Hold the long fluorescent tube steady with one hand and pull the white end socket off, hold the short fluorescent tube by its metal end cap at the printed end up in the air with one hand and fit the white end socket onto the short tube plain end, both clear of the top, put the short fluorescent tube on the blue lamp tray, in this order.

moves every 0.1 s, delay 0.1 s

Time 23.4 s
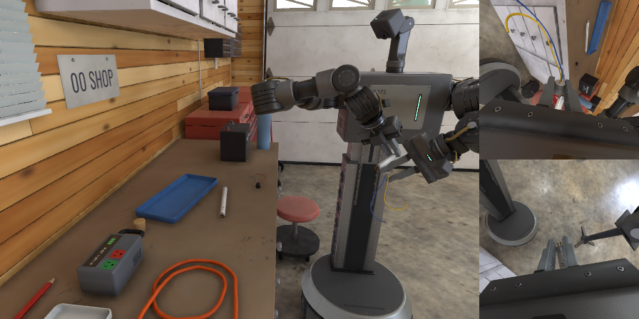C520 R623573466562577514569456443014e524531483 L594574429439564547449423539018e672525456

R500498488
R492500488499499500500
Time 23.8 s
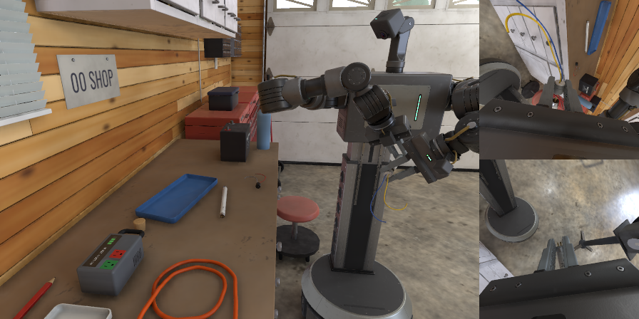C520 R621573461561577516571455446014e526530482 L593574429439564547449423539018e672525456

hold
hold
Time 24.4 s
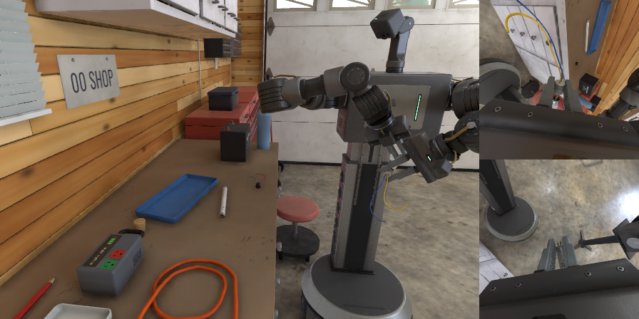C520 R621573461561577516571455446014e526530482 L594574430439564547449423539018e674525455

L504499504
L503499504
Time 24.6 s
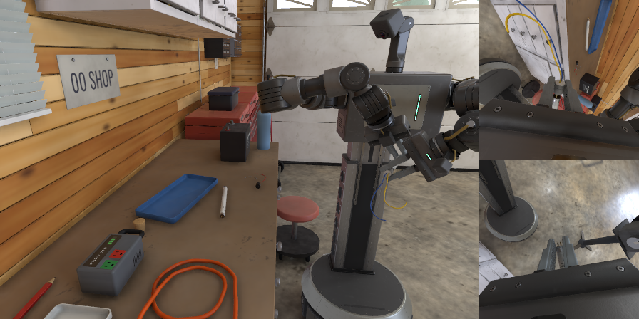C520 R622572461561577516571455446014e526530482 L595574430440565547450424541018e677524454

L502500504
L503500504
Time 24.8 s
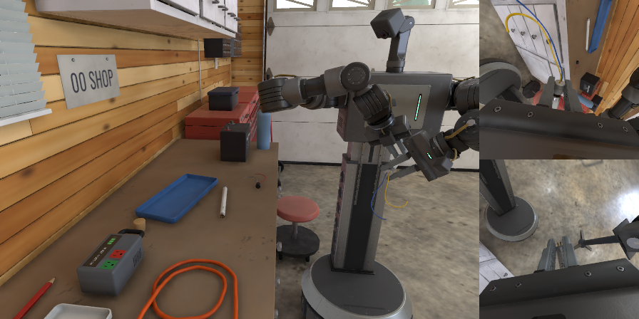C520 R622573462561577516571455446014e526530482 L595574431440565546450424541018e678524453

L504500505
L505500506
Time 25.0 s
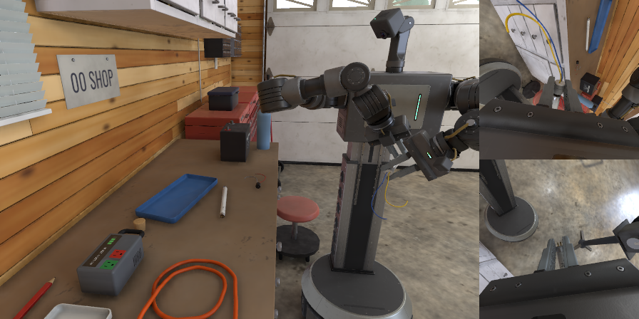C520 R622573462561577517571455447014e526530482 L596574431439565546450424541018e680524452

L505500506
hold
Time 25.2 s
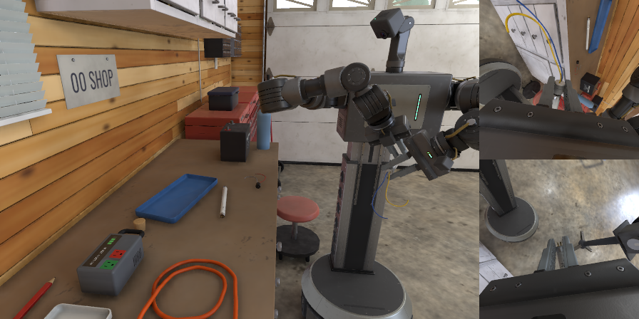C520 R622573462561577517572455447014e526530482 L596574432439565546450424541018e682524452

L502500505
hold
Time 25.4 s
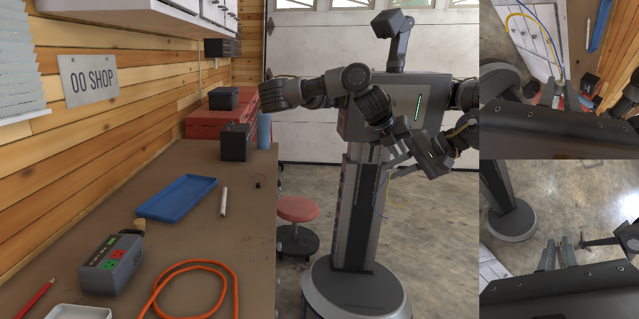C520 R622573462561577517572455447014e526530481 L596574432439565546450424541018e682524451

hold
hold
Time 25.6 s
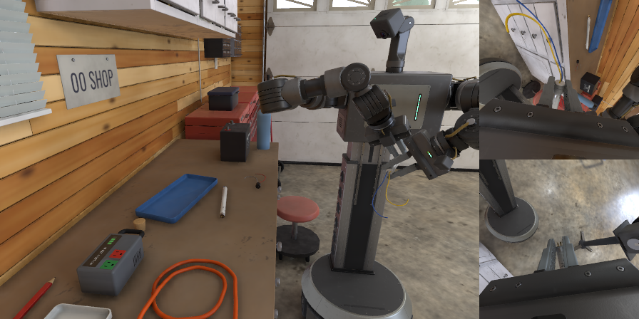C520 R622573462561577517571455447014e526530482 L596574433439565546449424541018e682524451

L503500503
L503500505
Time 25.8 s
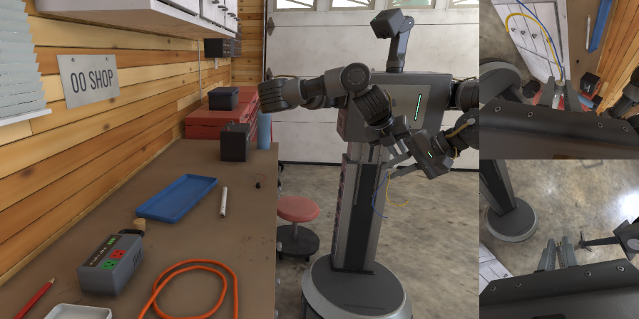C520 R622573462561577517571455447014e526530482 L597574433439565546449424541018e683524451

L504500506
L504501507501501500500
